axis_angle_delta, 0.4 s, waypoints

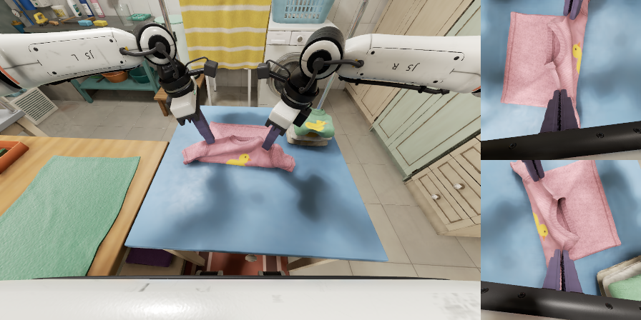R 480 -82 875, 13 20 -97, 85 -53 0, 4. L 503 95 876, 4 -24 -97, -99 -14 0, 2. Base. Head 0 52. Camera 145 0 1227, 61 0 -79, 0 -100 0

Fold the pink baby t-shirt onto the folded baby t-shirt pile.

right position: -2.1 0.0 4.9; rotation: 0.01 0.03 1.00 8.5; gripper: 0.0
left position: -2.4 0.2 5.0; rotation: -0.02 0.05 -1.00 6.1; gripper: 0.5
base: 0.0 0.0 0.0
